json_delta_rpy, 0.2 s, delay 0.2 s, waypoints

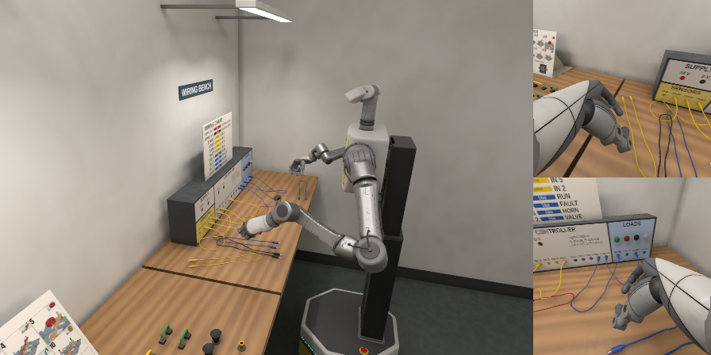R 439 -410 158, 24 55 -80, 92 -40 0, 12, tips 16 30 122, 18 71 124, 7 47 80, -11 44 71. L 482 396 184, 35 -49 -80, -82 -58 0, 13, tips 16 -31 122, 18 -71 123, 6 -47 80, -11 -43 71. Base. Camera 106 1569 932, 24 -90 -37, -96 -26 2

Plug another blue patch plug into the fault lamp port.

{"right": {"position": {"x": -76.0, "y": -21.4, "z": -63.7}, "rotation": {"roll": 0.4, "pitch": -0.1, "yaw": 22.6}, "thumb": {"thumb_x": 0.2, "thumb_y": 0.0, "thumb_z": -0.4}, "index": {"index_x": 0.5, "index_y": -0.2, "index_z": 0.2}, "middle": {"middle_x": 0.0, "middle_y": -0.3, "middle_z": -0.3}, "ring": {"ring_x": 0.0, "ring_y": -0.2, "ring_z": -0.4}}, "left": {"position": {"x": 0.6, "y": 0.1, "z": -0.3}, "grip": 0.11, "thumb": {"thumb_x": 0.0, "thumb_y": 0.4, "thumb_z": -0.5}, "index": {"index_x": 0.1, "index_y": 0.9, "index_z": -0.1}, "middle": {"middle_x": -0.1, "middle_y": -0.3, "middle_z": 0.3}, "ring": {"ring_x": 0.0, "ring_y": 0.0, "ring_z": 0.1}}, "base": {"forward": -0.1, "left": 0.4, "turn_left": 0.1}}
